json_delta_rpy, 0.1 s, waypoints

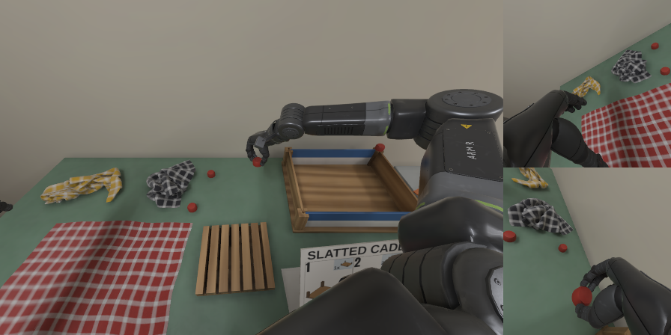R 498 -262 178, 0 0 -100, 95 32 0, 27, tips 15 26 124, 24 67 126, 6 67 125, -10 43 56, -22 41 51. L 401 338 313, 0 0 -100, -98 17 0, 96, tips 15 12 123, 21 -106 124, 4 -106 125, -13 -107 122, -28 -104 102. Base. Head -25 45. Camera 65 -34 627, 64 -30 -71, -42 -91 0

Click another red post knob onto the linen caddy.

{"right": {"position": {"x": -42.6, "y": -57.5, "z": 4.8}, "rotation": {"roll": 0.2, "pitch": 0.4, "yaw": 2.6}, "grip": 0.12, "thumb": {"thumb_x": 3.3, "thumb_y": 30.5, "thumb_z": -11.2}, "index": {"index_x": -2.3, "index_y": -17.6, "index_z": -5.5}, "middle": {"middle_x": -0.6, "middle_y": -13.8, "middle_z": -5.6}, "ring": {"ring_x": -0.3, "ring_y": -0.6, "ring_z": 0.1}, "little": {"little_x": 0.4, "little_y": 0.0, "little_z": 0.0}}, "left": {"position": {"x": 0.1, "y": 0.2, "z": 0.0}, "rotation": {"roll": 0.0, "pitch": -0.2, "yaw": 0.3}}, "base": {"forward": -0.2, "left": -0.3, "turn_left": 0.0}, "head": {"pan": -0.1, "tilt": 0.6}}
